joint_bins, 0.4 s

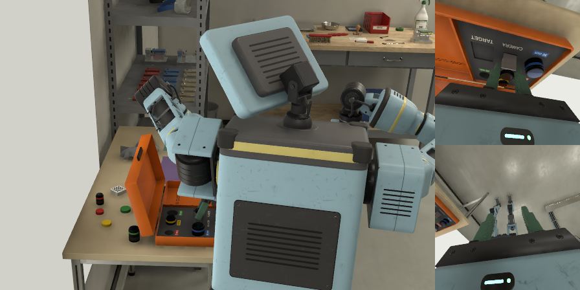R joints 98 37 -70 119 -81 108 -97, 354 -142 298, 0 0 -100, 1 -100 0, 58. L joints -61 142 34 126 -101 68 4, 308 307 65, -7 38 -92, -98 -18 0, 28. Torso joints 512. Base. Camera -1269 -52 1052, 89 17 -41, 20 -98 3

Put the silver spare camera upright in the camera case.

128 128 128 127 128 128 128 135 125 130 128 125 126 126 128 55 128 128 128 128
